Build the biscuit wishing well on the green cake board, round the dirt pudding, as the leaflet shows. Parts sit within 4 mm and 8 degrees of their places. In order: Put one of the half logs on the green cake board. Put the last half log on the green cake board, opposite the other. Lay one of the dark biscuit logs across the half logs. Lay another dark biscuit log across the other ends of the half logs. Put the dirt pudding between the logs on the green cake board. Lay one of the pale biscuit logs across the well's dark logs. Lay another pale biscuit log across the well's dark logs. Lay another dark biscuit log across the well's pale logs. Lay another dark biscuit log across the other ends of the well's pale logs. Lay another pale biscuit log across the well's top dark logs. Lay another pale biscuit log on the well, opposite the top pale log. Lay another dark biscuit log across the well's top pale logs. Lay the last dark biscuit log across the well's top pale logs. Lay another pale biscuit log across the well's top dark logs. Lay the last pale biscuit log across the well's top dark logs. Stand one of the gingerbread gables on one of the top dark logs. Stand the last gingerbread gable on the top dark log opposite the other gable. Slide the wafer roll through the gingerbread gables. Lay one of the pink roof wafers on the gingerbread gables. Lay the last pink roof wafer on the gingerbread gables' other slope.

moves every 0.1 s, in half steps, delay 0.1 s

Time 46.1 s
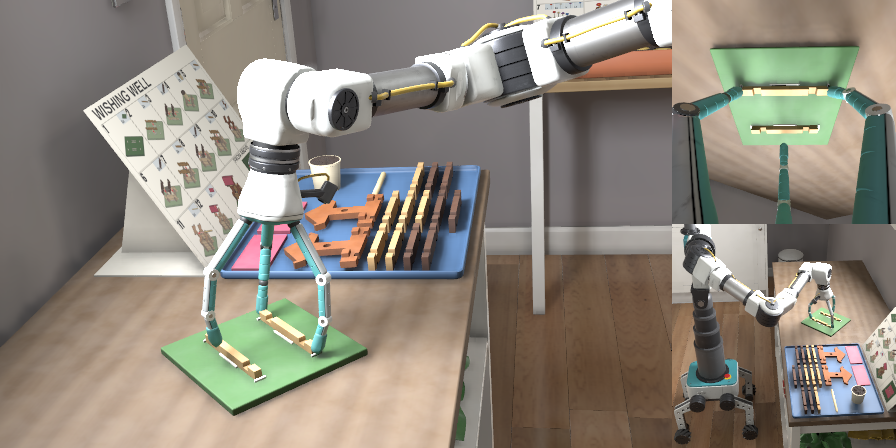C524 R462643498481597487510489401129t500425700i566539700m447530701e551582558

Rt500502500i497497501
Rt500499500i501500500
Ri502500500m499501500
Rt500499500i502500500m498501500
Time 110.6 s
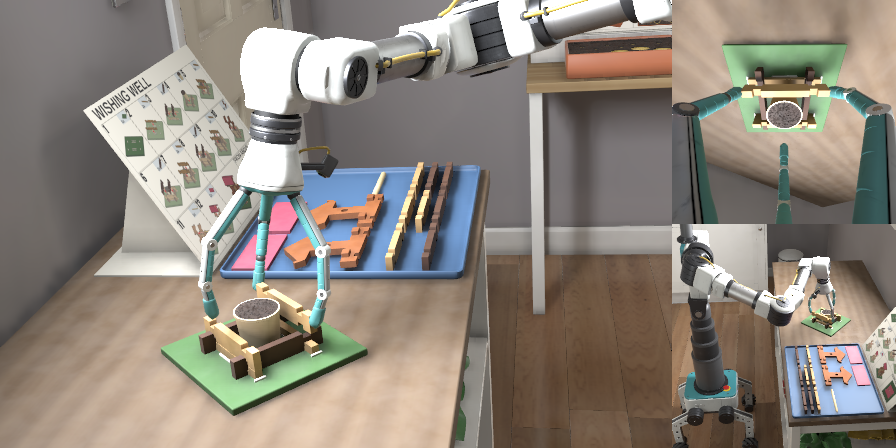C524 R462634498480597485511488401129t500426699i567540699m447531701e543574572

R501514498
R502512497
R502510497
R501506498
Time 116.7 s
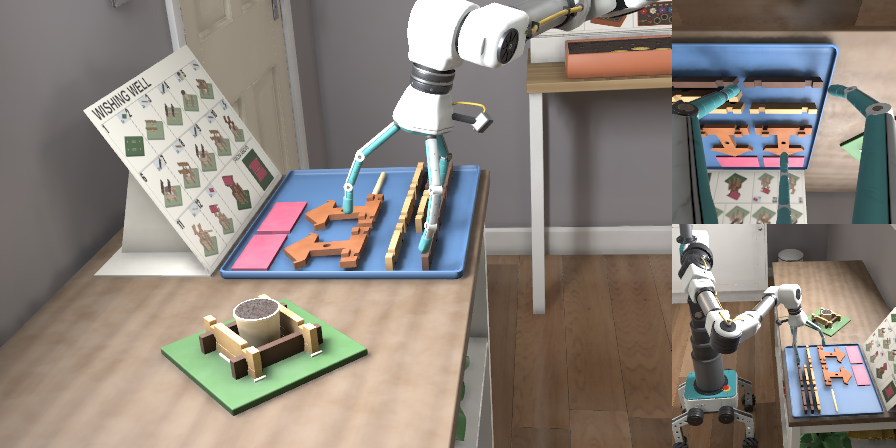C524 R509636561475597505437487424148t500419699i569540699m431541700e601565612

R504530498
R502526497
R501518498
R501510498
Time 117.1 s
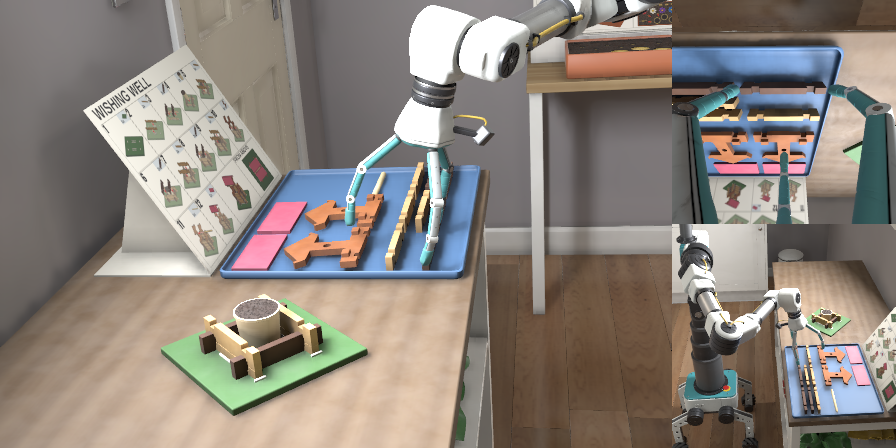C524 R509641561475597505436487424148t500419699i569540699m431541700e601567611

hold
hold
Rt500503500i497499500m501499500
R501496498t500509500i493496500m506496500
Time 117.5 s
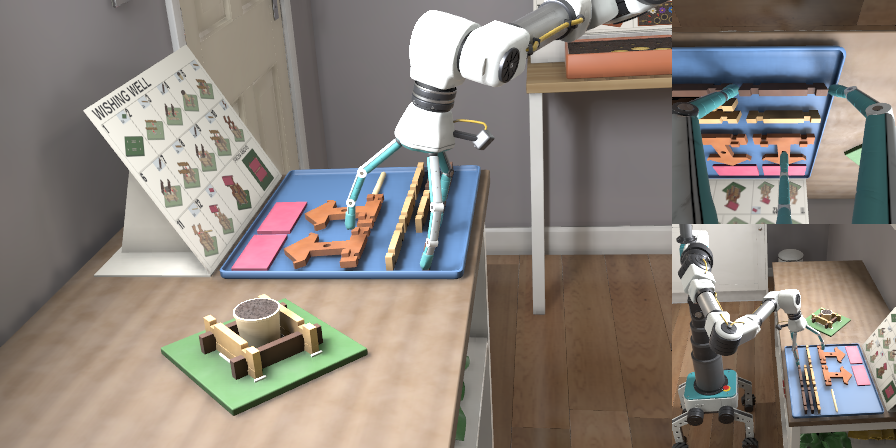C524 R509642561475597505436487424148t500419699i569540699m431541700e601568611

Rt500512500i490494500m509494500
Rt500499500i500499500m510494500
Rt500503501i494493502m502499501
Rt500508501i489490502m504498501
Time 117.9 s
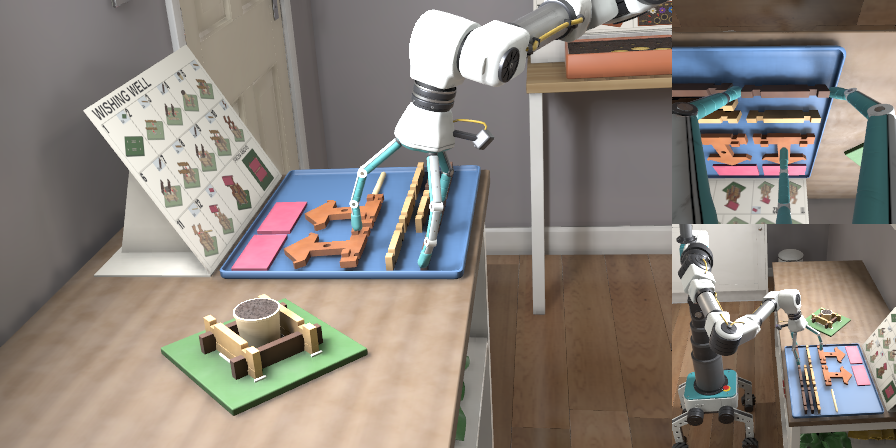C524 R509642561475597505436487424136t500423699i567540699m441534700e601567611

Rt500512501i488491502m505497501
Rt500512501i488490501m506496500
Ri489488501m504498500
Ri490487501
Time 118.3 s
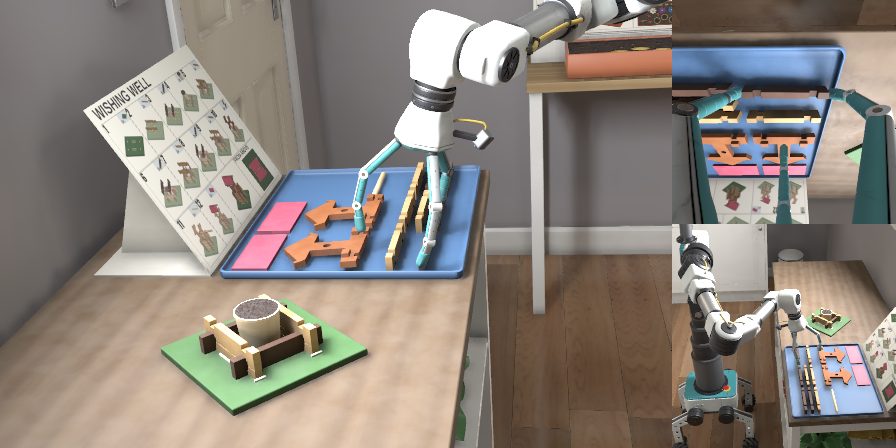C524 R509642561475597505436487424129t500426699i563541699m446531701e601567611

Ri490486501
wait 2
R500486496
R498472492
R486450477499506502500i491485502e477492495
R471436456500514500500e446498488
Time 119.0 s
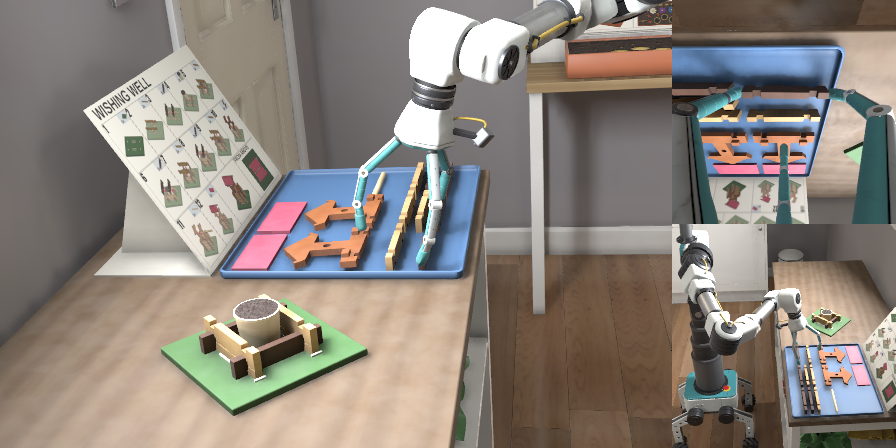C524 R509641561475597505436487424128t500426699i564541699m447531701e601567611

R450438429500524500500
R433448407500530500500
R422462394502534501500
R417468386502536501500
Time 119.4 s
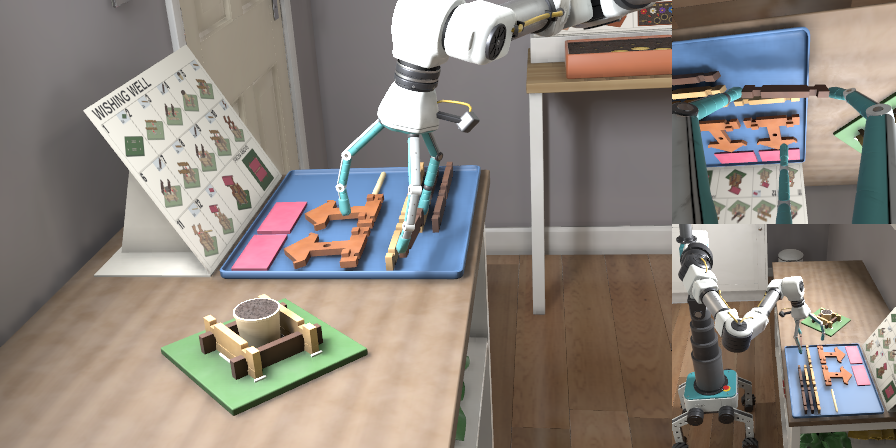C524 R502632552475597507428487432129t500426699i565540699m447531701e588569607

R419472383502538501500
R419476383500538500500e364514400
R419476383502538501500e370486402
R419476383502538501500e377458401
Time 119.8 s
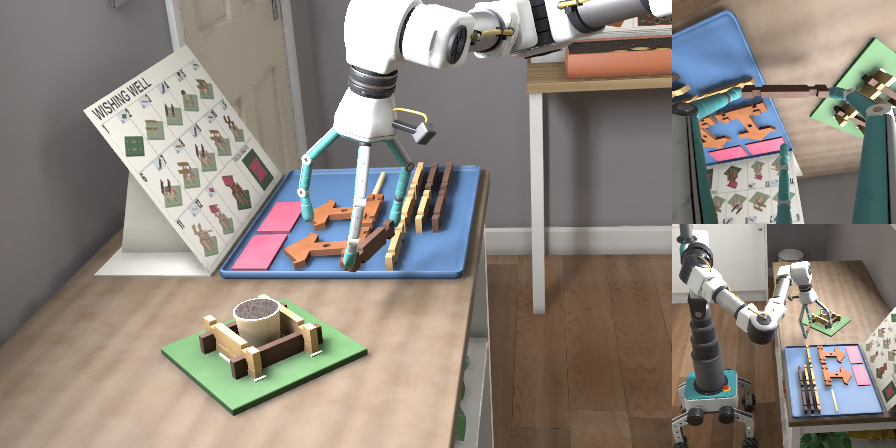C524 R489627534478597513415487448129t500426699i565540699m447531701e563575592

R420476381502538501500e385444397
R421476384500538500500e395434391
R421482384499538502500e407448384
R423492387499536502500e420468378
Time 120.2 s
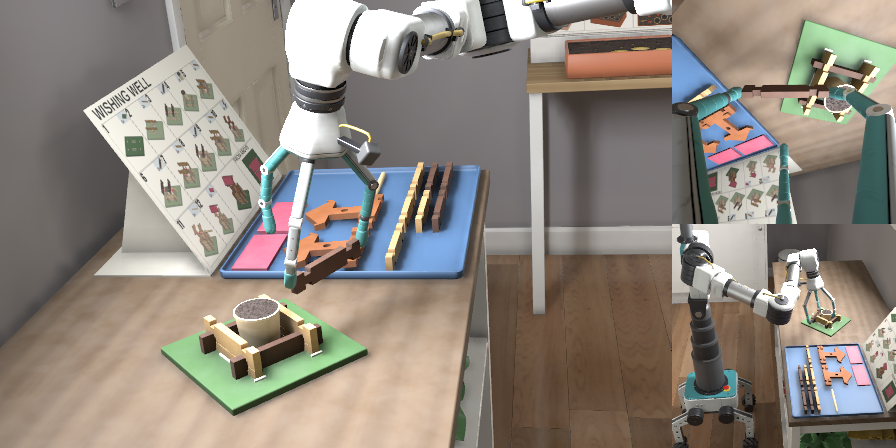C524 R475624515482597518406488468129t500426699i565540699m447531701e543567574

R437516403501530503500e441496389
R452536426501522503500
R473542456501514503500
R488534478
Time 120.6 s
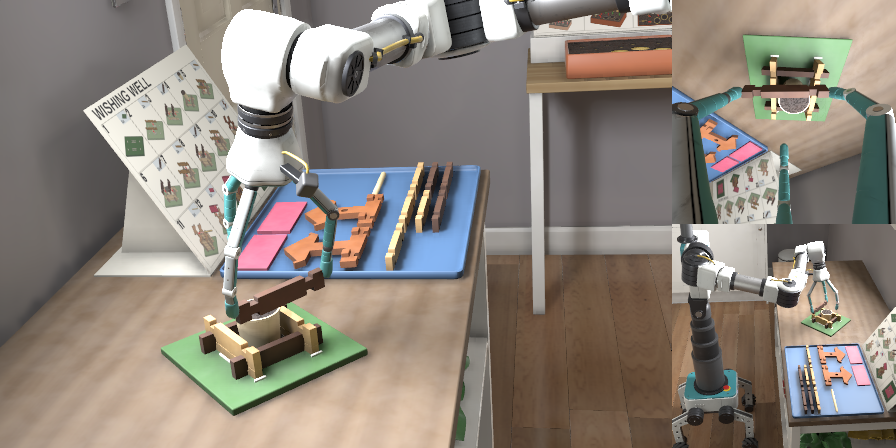C524 R464625499485597521402488486129t500426699i565540699m447531701e531564555

R498520492
hold
hold
R501498498
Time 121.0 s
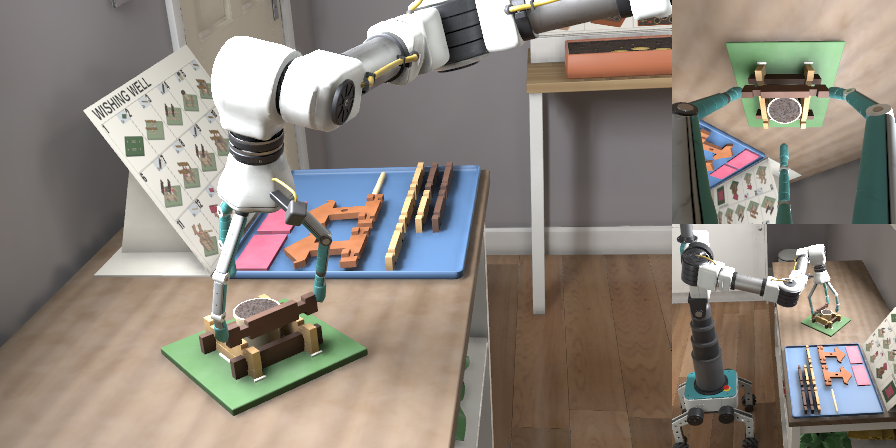C524 R462630496485596522401487489129t500426699i565540699m447531701e530566552

hold
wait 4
R504502498497502498500
R506508499495502497500
R506512499495502497500
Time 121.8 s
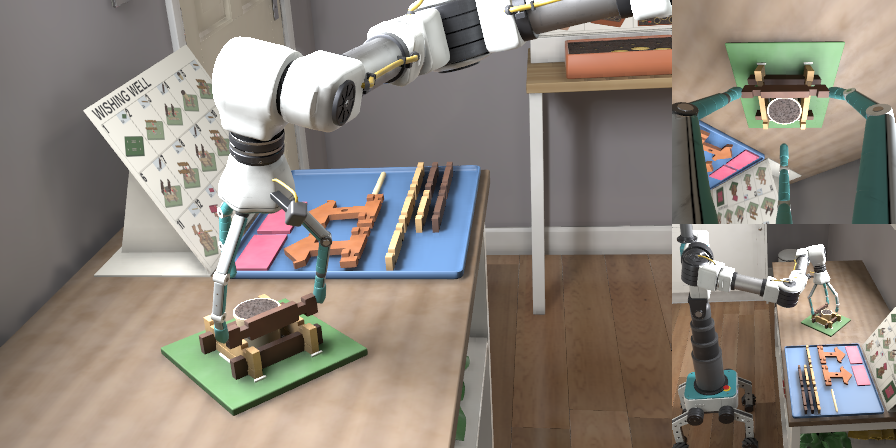C524 R462631496486597521401488489129t500426699i565540699m447531701e530566552

R503512499
R501512498
R501510498
R501508498
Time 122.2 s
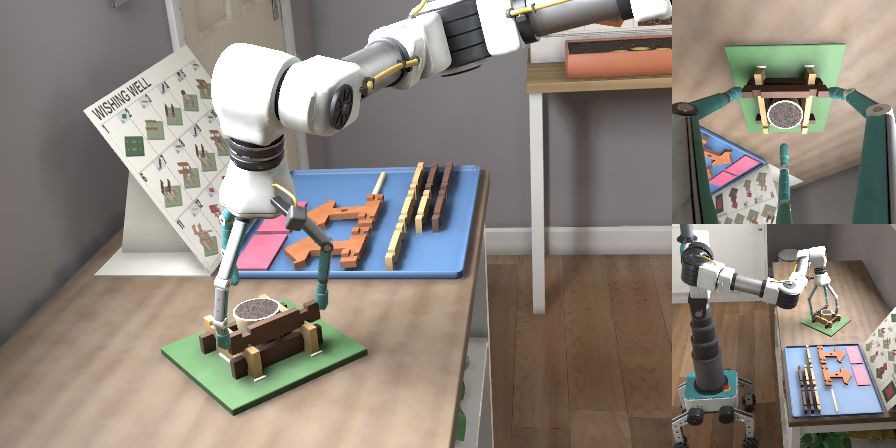C524 R463633496487597519401488490129t500426699i565540699m447531701e531568553

R502504497
R502502497
hold
hold
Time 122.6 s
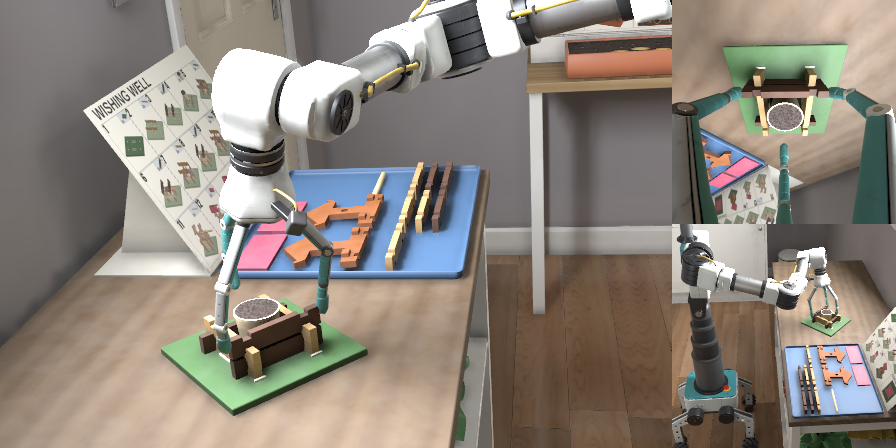C524 R463634496487597519401488490129t500426699i565540699m447531701e531568553

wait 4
R501500498
R501504498
hold
R501504498t500508501i492490501
Rt500503500i497497500
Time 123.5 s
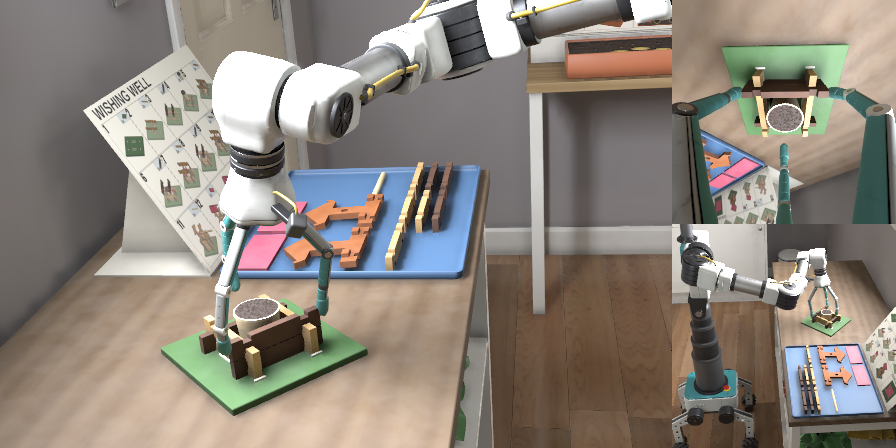C524 R463635496487597519401489490129t500426699i565540699m447531701e531569553

Rt500499500i501500500m499500500
Rt500499500i501500500m499501500
Rt500498500i502500500m498501500
Rt500498500i502501500m497502500
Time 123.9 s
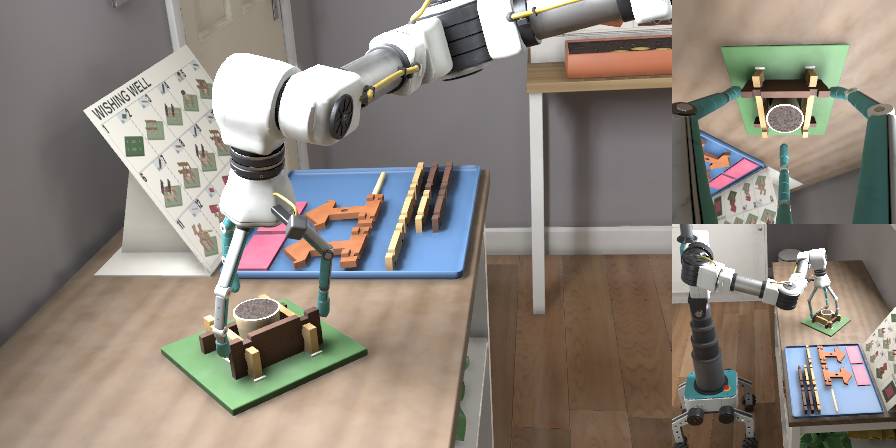C524 R462635496487597519401488490132t500424699i567541699m446531701e531569553

Rt500495500i505502501m493504500
Rt500492500i507503500m485509499
Rt500495500i504501500m486508499
Ri500499500
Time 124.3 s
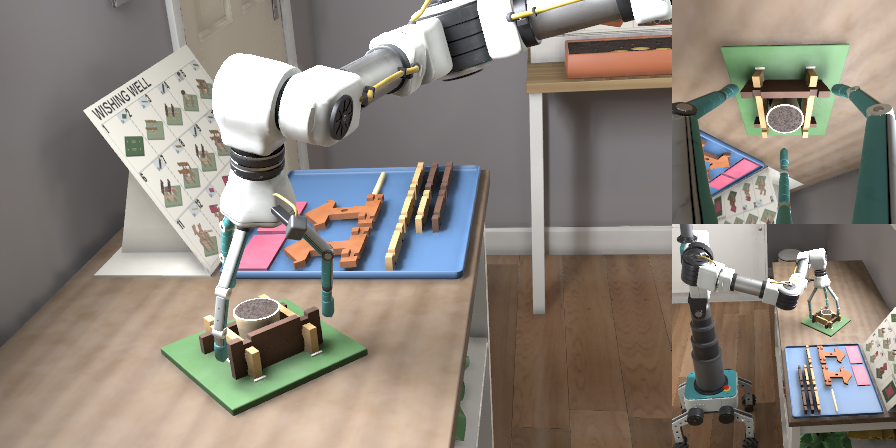C524 R463636496487597519401489490151t500416699i574544699m434539700e531569553

Ri498498500
Rt500501501
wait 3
R503486499
R505472503
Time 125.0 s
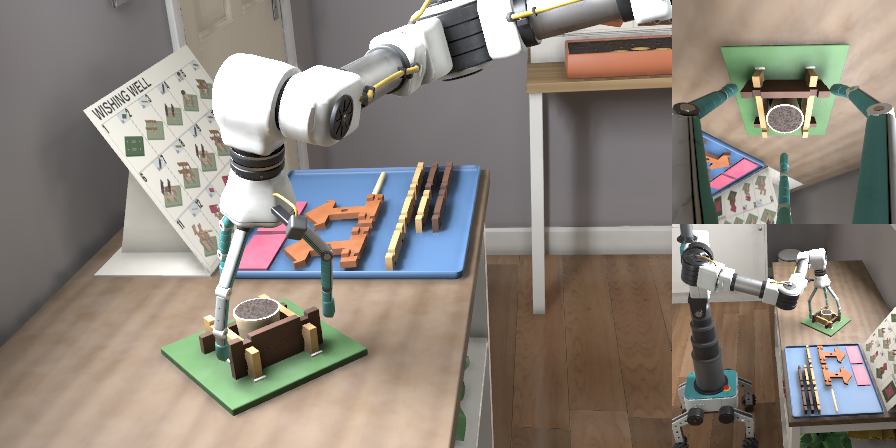C524 R463636496487597519401488490153t500417700i572542699m429541700e531569553

R512452519500496500500
R523442540500492500500t500502500i498498501m501499500
R539448571500484500500t500503501i494496502m504498501e533474584
R552462595500480500500t500508501i488493502m510494502e552480607
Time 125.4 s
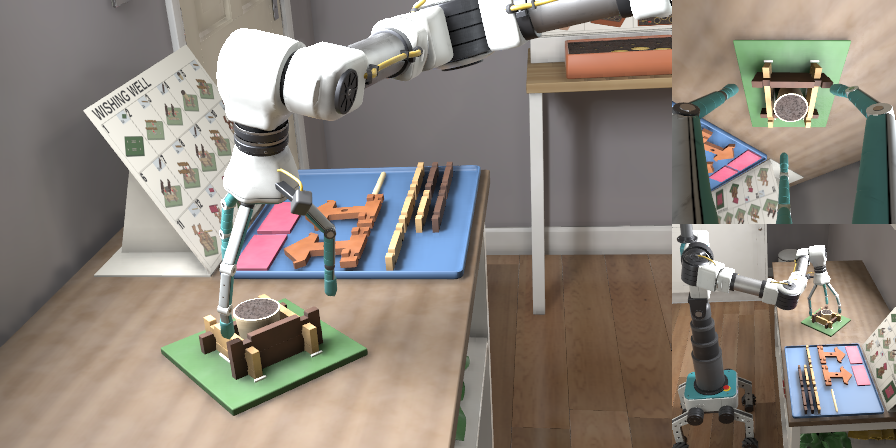C524 R464628500486597519402488487150t500418700i571541700m429541700e532567556

R560480612500476500500t500500499i500499500m500500499e569488622
R564494617500474500500t500503500i497498500m504498500e580496619
R566502618502472501500t500497499i506504498m495503498e591498616
R566504618502472501500i504503499m496502499e598496612
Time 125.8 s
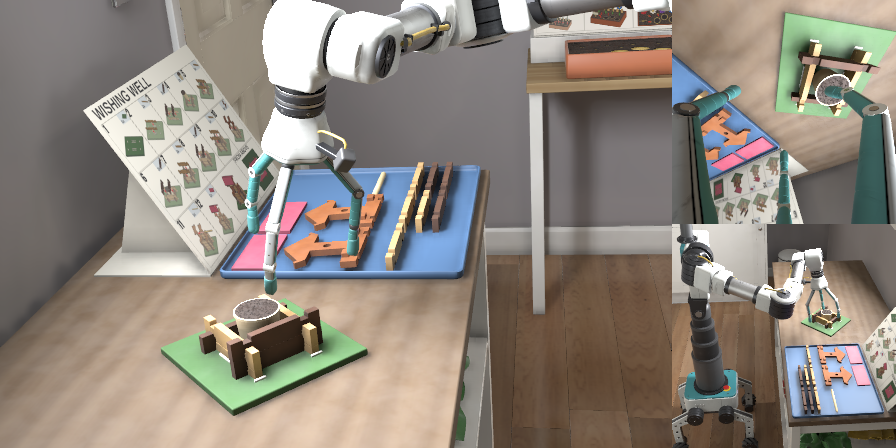C524 R474626518483597516404487474139t500422700i565537701m435538700e542564575

R566504618502474501500e606490607
R566504618503474499500e611490598
R566504618501474498500
R566504618501474498500
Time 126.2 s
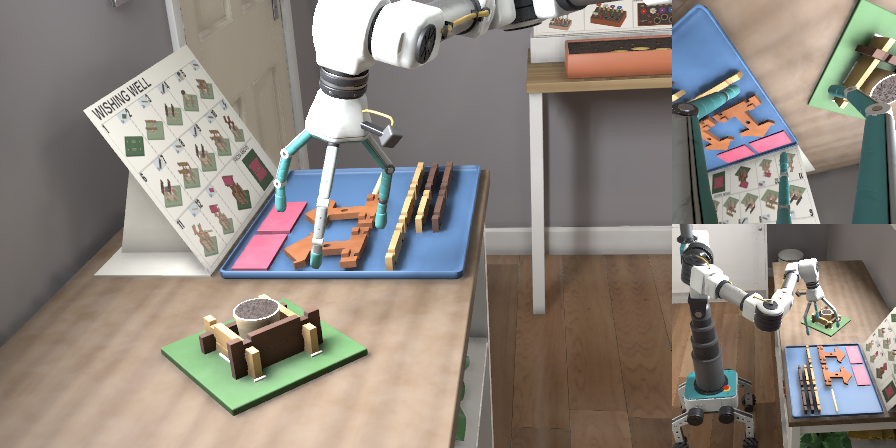C524 R484627538479597514410487459148t500420699i569540700m430540699e559563593

R566504618500474500500
R566504618502474501500
R568504619502474501500
R568502619502474501500
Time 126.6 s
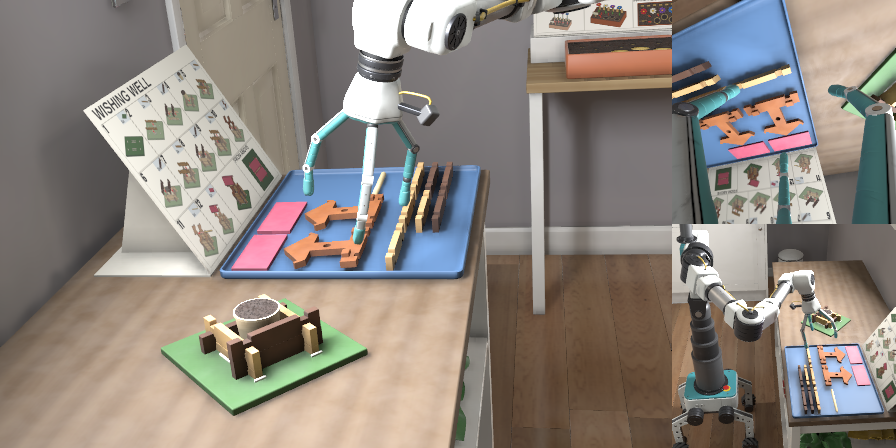C524 R495628557477597511417487446148t500420699i569540700m430540699e580561606

R569504617501474498500
R567504616501474498500
R568508614503474499500
R565512612502474501500
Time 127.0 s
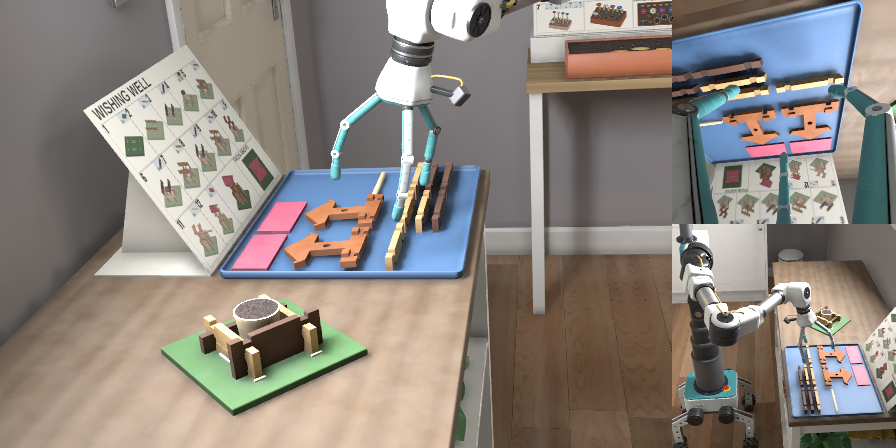C524 R506629577476597508426487434148t500420699i569540700m430540699e602556613

R558520597502476501500
R548528579502482501500
R531530549502488501500
R517528527
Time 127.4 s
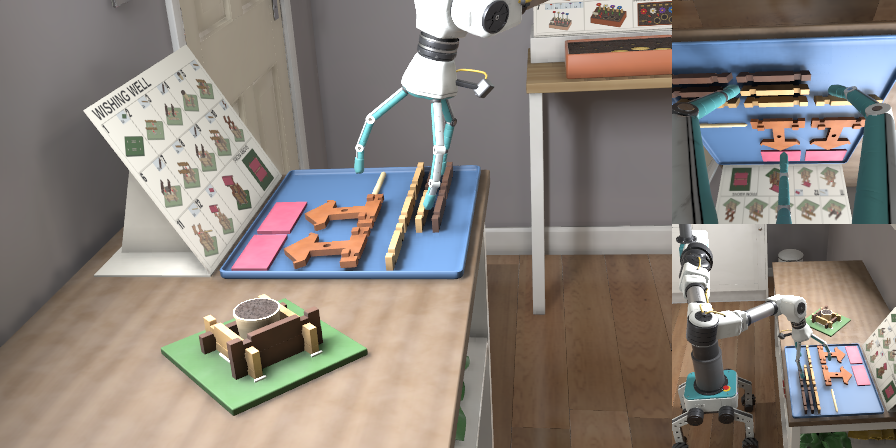C524 R514633593474596506435487425148t500420699i569540700m430540699e619551615

hold
hold
hold
R502498497
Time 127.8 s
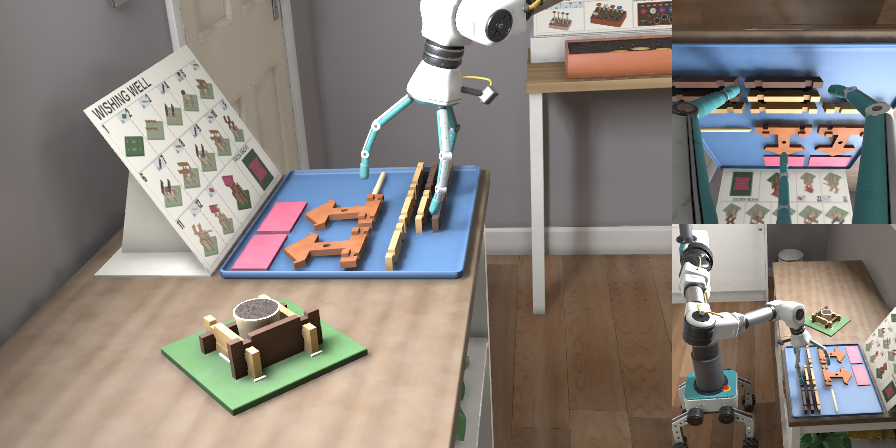C524 R516636595474596505437487424148t500420699i569540700m430540699e622551615

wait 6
R501506498498500499500
R501514498
R501526498
R501530498
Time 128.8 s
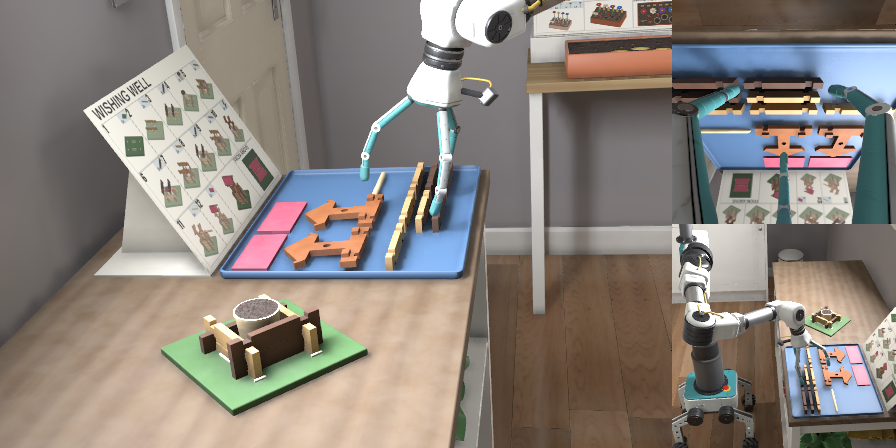C524 R516637595474597505436487424148t500420699i569540700m430540699e622551615

R501526498
R501518498
hold
R502502497
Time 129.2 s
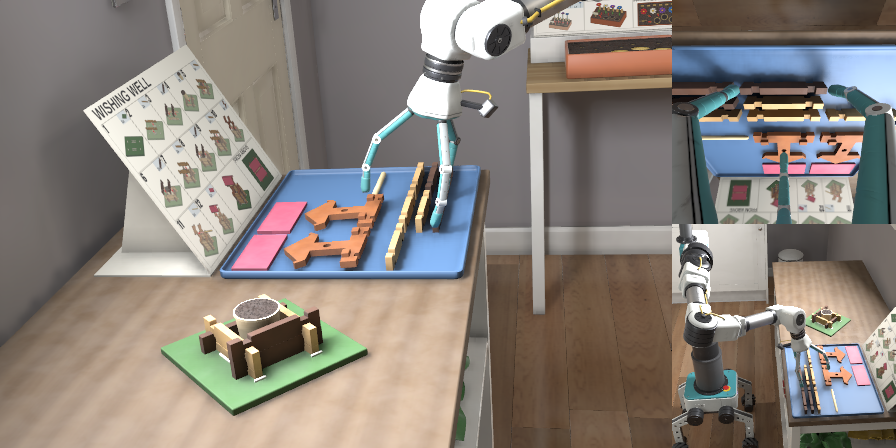C524 R516642595475597505436487424148t500420699i569540700m430540699e621552615

hold
Rt500503500i498499500m503498500
Rt500509500i493496500m508496500
Rt500512500i490494500m511494500
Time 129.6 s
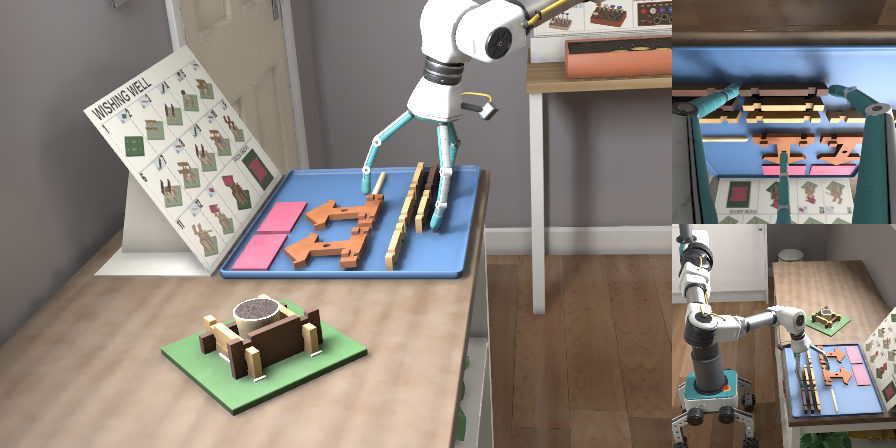C524 R516642595475597505436487424144t500422699i568540700m432539699e621552615

Rt500501501i498498501m502499501
Rt500504501i493492502m504498501
Rt500507502i489489503m507496502
Rt500509501i490491502
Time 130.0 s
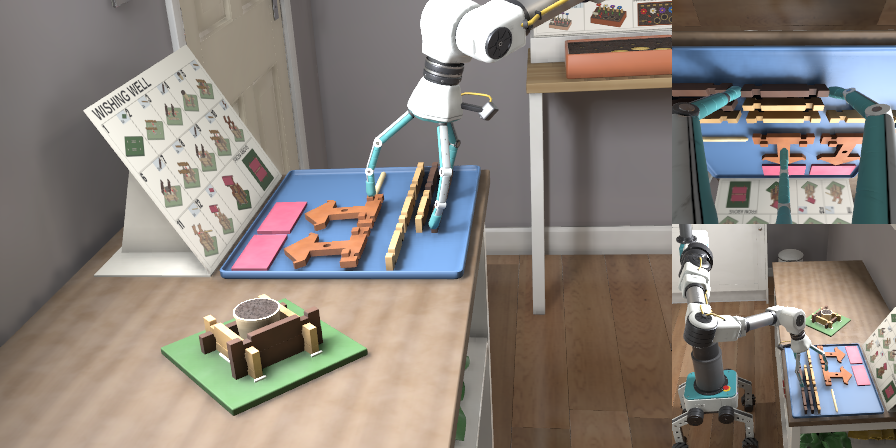C524 R516642595475597505436487424135t500424700i566540700m440535700e621552615

Rt500511501i489490501m506496500
Ri490489501
Ri491488501
hold
hold
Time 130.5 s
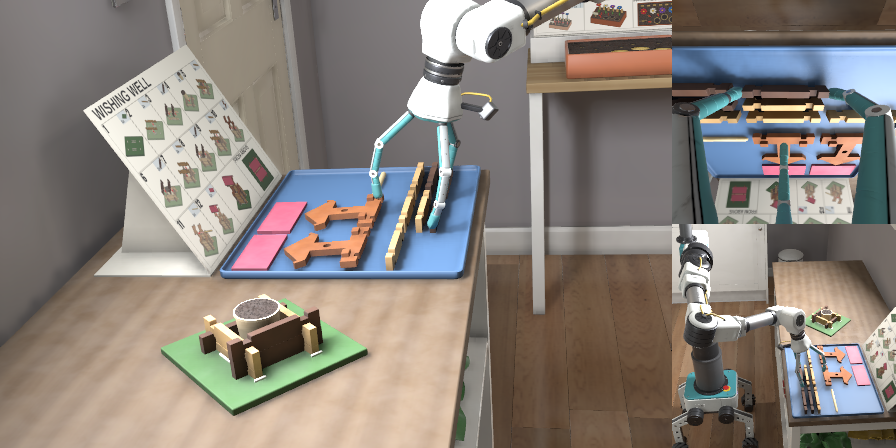C524 R516642595475597505436487424127t500426700i565541700m448530701e621552615

R500484496
R497470493500502500500
R484452476500506500500
R468440457500510500500i491486501
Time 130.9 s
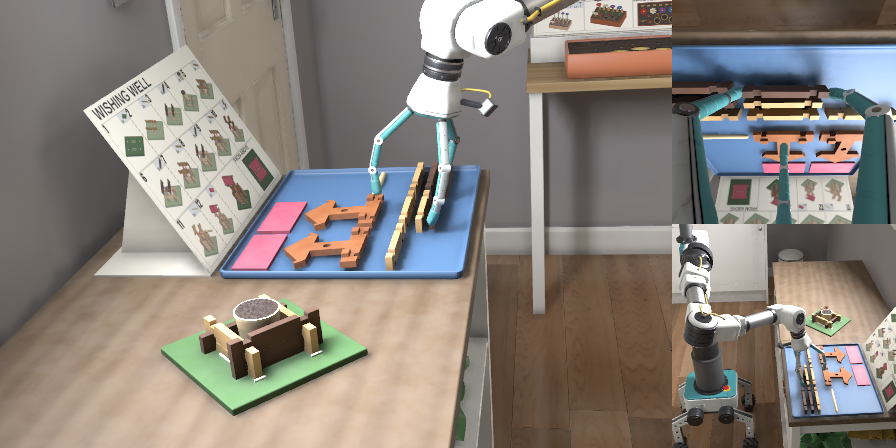C524 R515640595475597505436487424128t500426700i565541700m448530701e621552615

R447444430501516498500e427514497
R430454411501522498500
R418470396500528500500
R414478391502530501500
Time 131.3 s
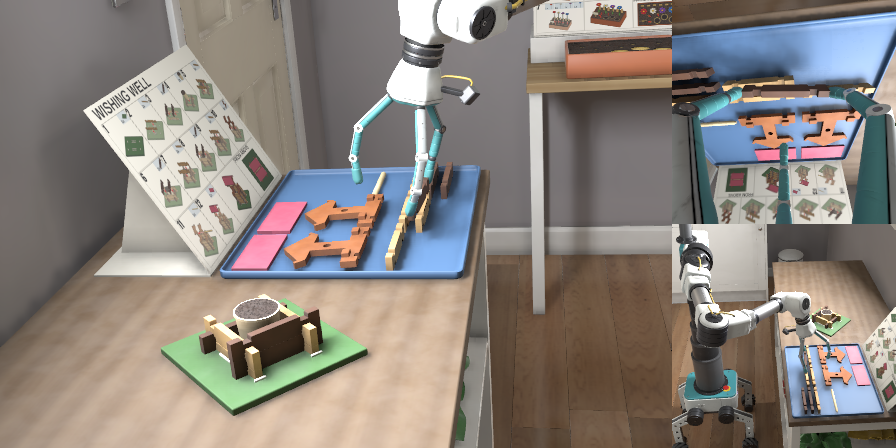C524 R506632584476597507429487431128t500426700i566540699m448530701e611554615

R415484387502530501500
R415484387502528501500
R415486387500528500500e366524446
R415486387499528502500e371516439
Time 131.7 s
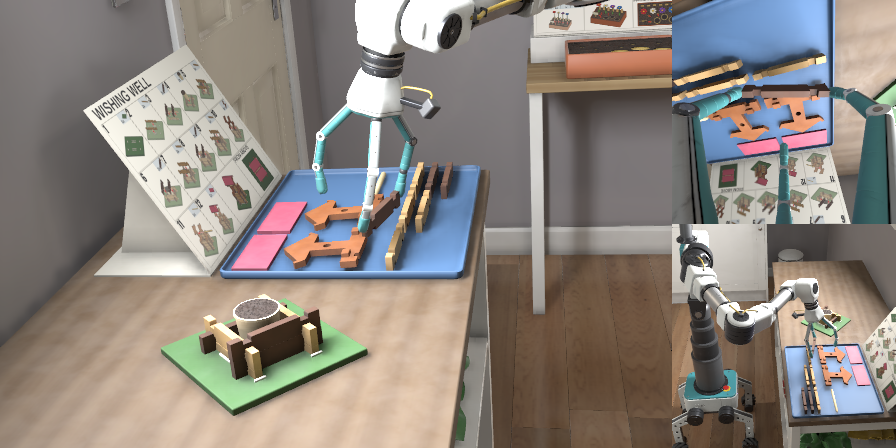C524 R492629566477597512418488444128t500426700i566540699m448530701e588560609

R415486387501528503500
R416486385501528503500
R416486385502530501500
R416486385500530500500
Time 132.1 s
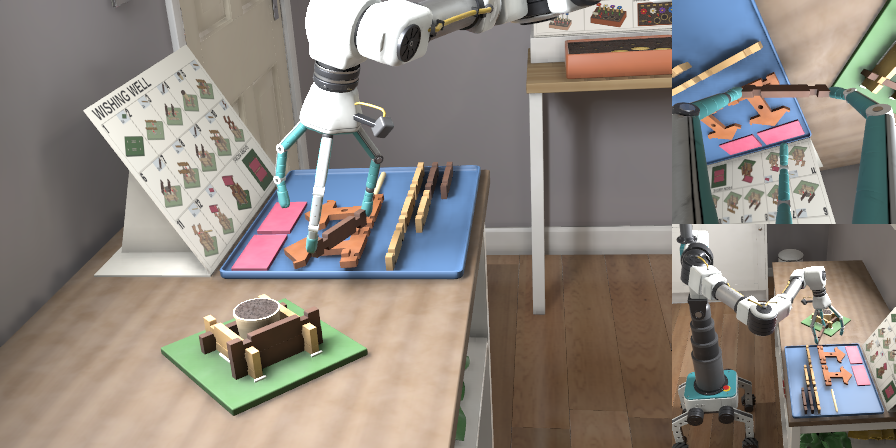C524 R478628548479597515410487458128t500426700i566540699m448530701e566562598

R417486386500530500500
R418488384499528502500e399500389
R418488384501528503500e407494384
R421492388501528503500
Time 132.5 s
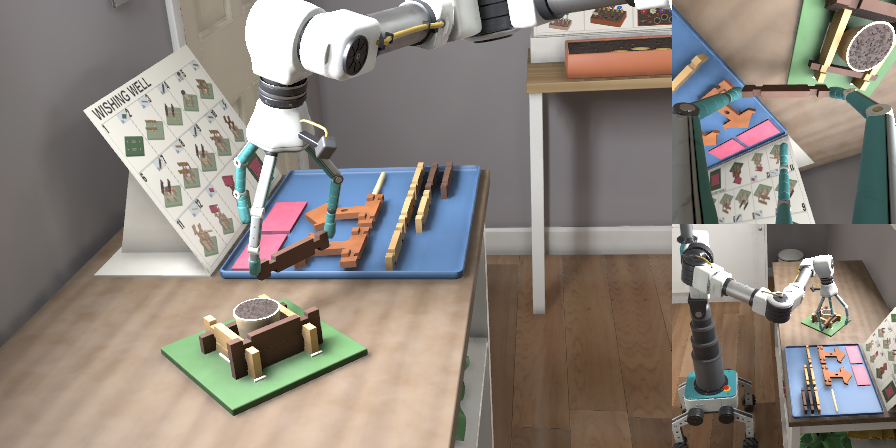C524 R464626530483597518404488474128t500426700i566540699m448530701e546564580

R430506401501526503500
R442518418499520502500
R462524446499512502500
R481522470499506502500
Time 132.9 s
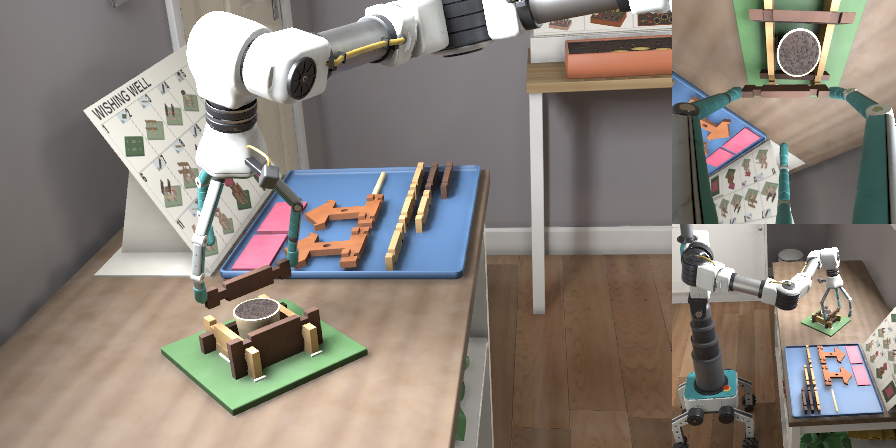C524 R452628515485597520402488487128t500426700i566540699m448530701e534563561

R495516490
R500508496
hold
hold
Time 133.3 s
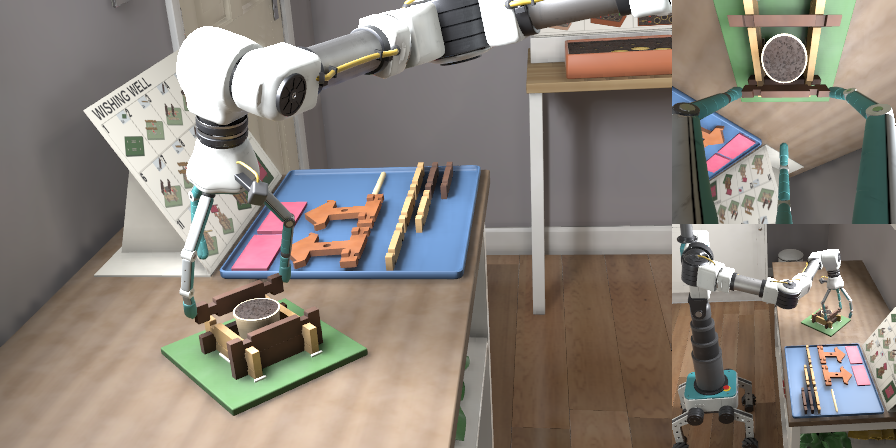C524 R451630512485597520401487489128t500426700i566540699m448530701e532565557

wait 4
R503502499499502497500
R504506500
R504512500499502497500
R504512498
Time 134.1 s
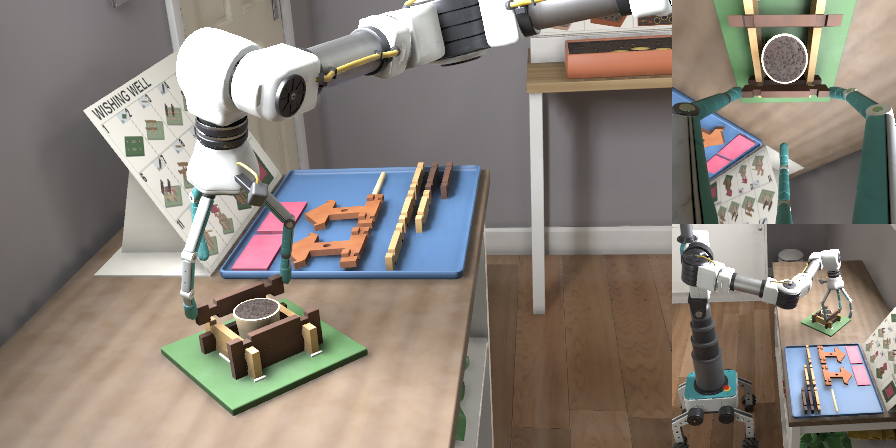C524 R451631512486597520401487489128t500426700i566540699m448530701e532565556

R503512499
R502510497
hold
R501504498
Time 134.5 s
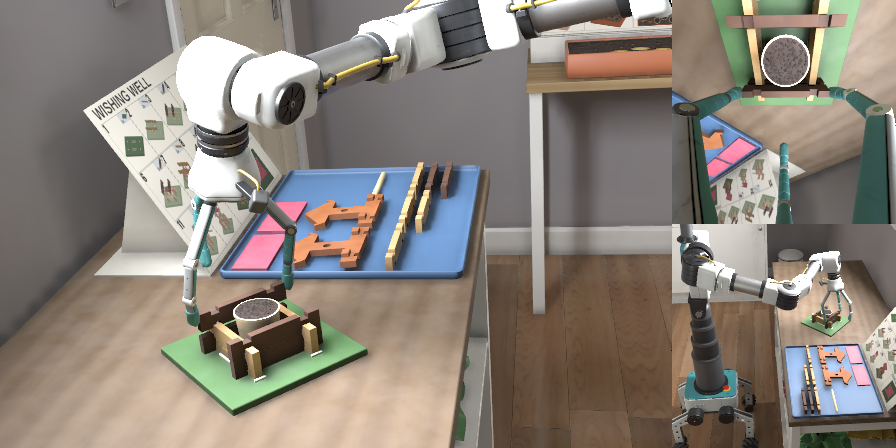C524 R451633513487597520401488490128t500426700i566540699m448530701e532567556

hold
hold
hold
hold
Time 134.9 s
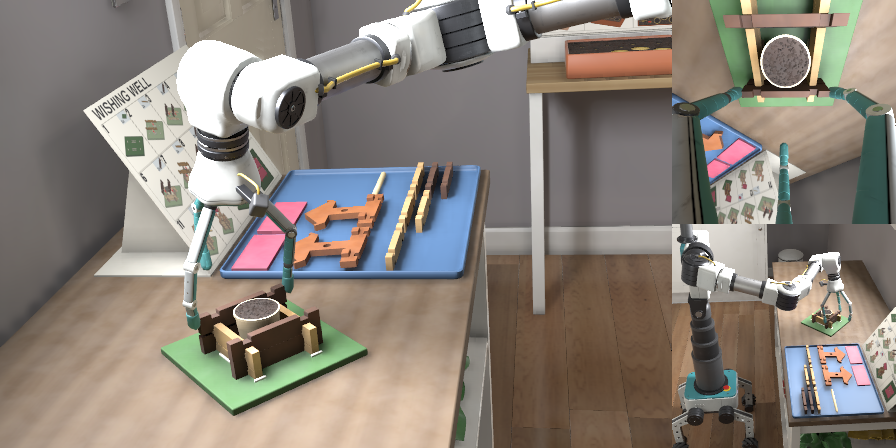C524 R451634513486597520401488490128t500426700i566540699m448530701e532567556

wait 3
R502500497
R501502498
R501504498
Rt500507500i492490501
Rt500502500i497497501
R502500497t500499500i501500500
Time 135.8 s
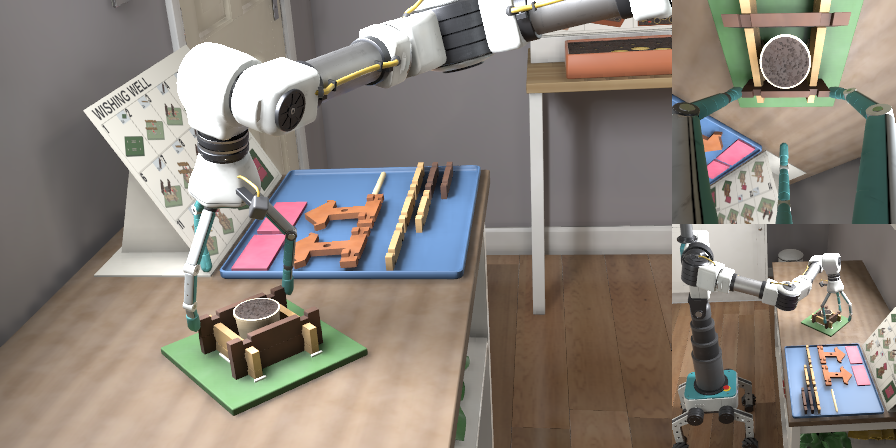C524 R451635513487597520401488490128t500426699i566540699m448530701e532567556

Ri501501500m499501500
Rt500499500i502501500m498501500
Rt500498500i502501500m497502500
Rt500494500i505502500m493504500
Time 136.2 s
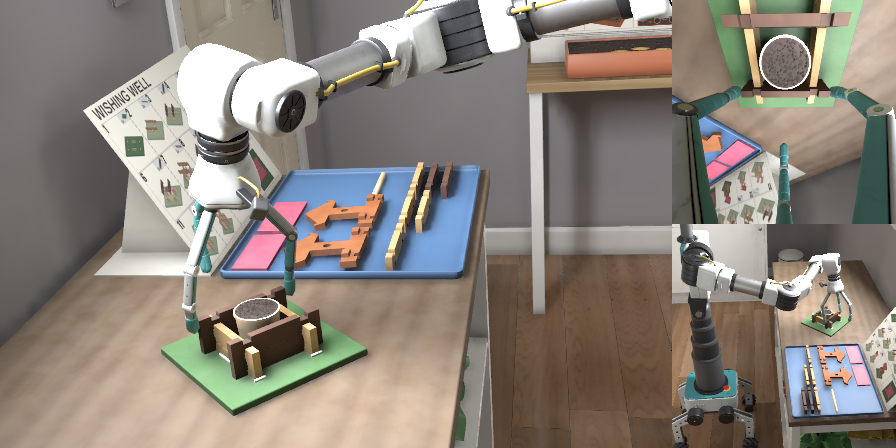C524 R451635513487597520401488490132t500424699i568542699m447531701e532568556

Rt500492500i507502500m485509499
Rt500496500i504501500m485509499
Ri500499500m490506499
Ri498498500
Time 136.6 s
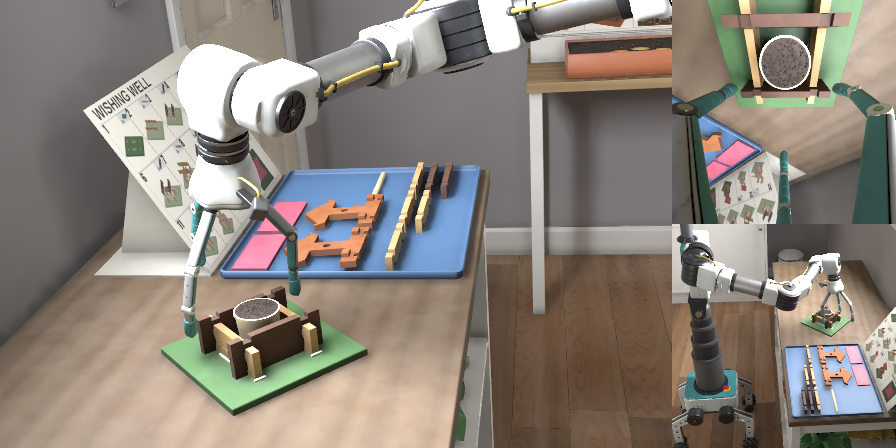C524 R451635512487597520401488490154t500416699i574544699m431540700e532568556

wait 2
R503486499
R505472503
R517452518500494500500
R533440534500486500500t500502500i498498500m501499499e520472555
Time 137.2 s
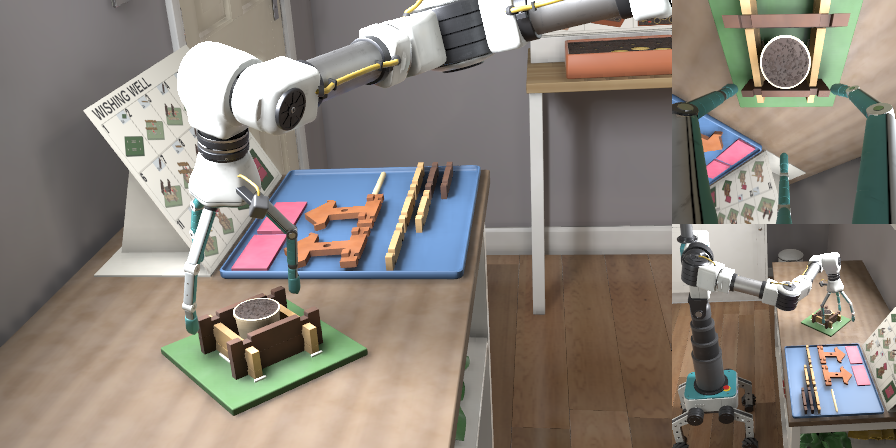C524 R451634513486597520401488490153t500417699i572542699m429541700e532567556

R554448561500474500500t500506501i493496502m505497501e542474592
R574464583500464500500t500502500i498499500m501499500
R588488598500458500500
R593500601500456500500
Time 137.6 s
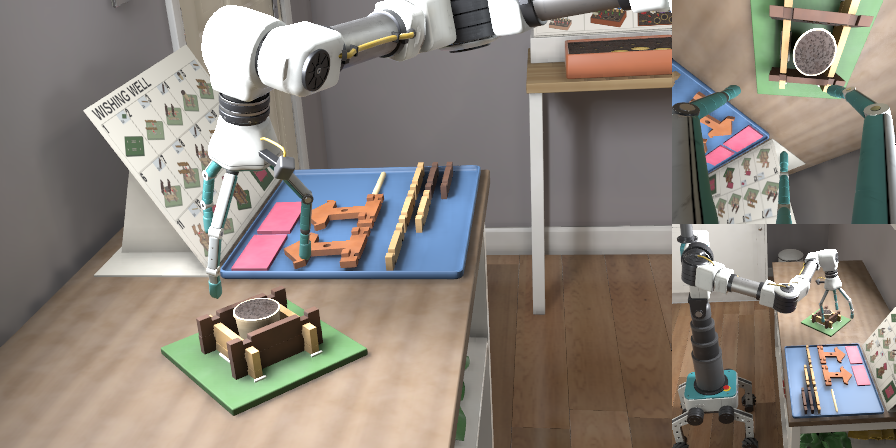C524 R458626521484597518403488478144t500421700i568539700m432539700e538563569

R594506602500454500500m499501500
R594508600500454500500
R595508601500454500500
R595510601501456498500e631484597
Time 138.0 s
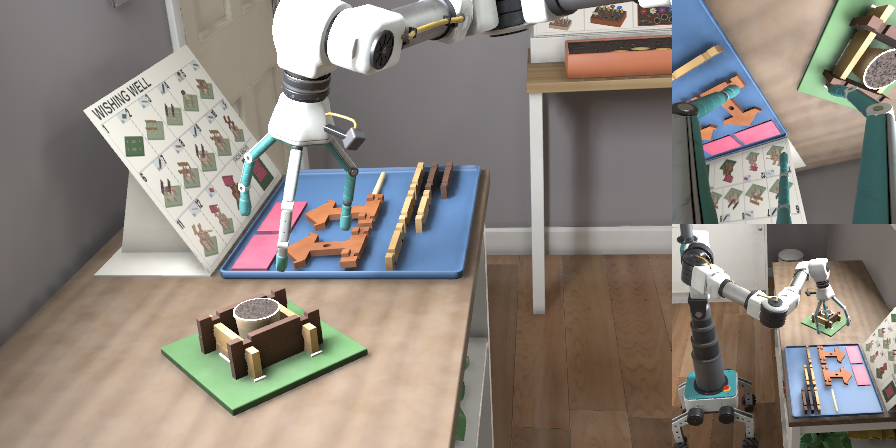C524 R472627538478597513412487454148t500420699i570540699m430540700e556564590

R594512600503456499500
R592516594502458501500
R582526581500464500500
R566534564500472500500
